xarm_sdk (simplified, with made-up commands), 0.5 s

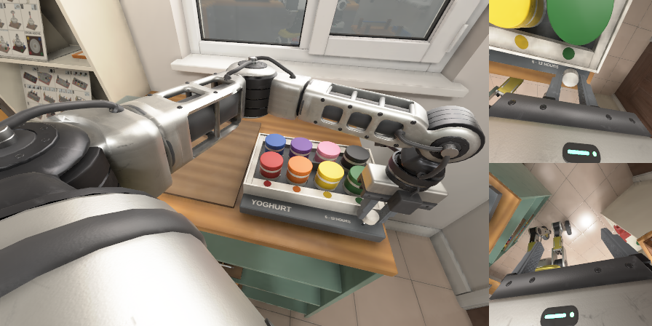R 310 -290 285, 0 0 -100, 0 -100 0, 110. L 437 19 79, -1 0 -100, 53 -85 0, 29. Base. Head 46 45. Camera 97 58 446, 49 50 -71, 72 -70 0
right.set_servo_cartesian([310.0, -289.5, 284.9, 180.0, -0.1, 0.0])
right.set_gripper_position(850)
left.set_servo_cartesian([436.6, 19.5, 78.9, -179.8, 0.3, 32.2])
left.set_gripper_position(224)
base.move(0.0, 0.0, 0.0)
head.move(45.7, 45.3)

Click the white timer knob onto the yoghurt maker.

right.set_servo_cartesian([310.0, -289.4, 284.9, 180.0, -0.1, 0.0])
left.set_servo_cartesian([435.9, 19.9, 68.7, -179.9, 0.3, 32.2])
left.set_gripper_position(133)
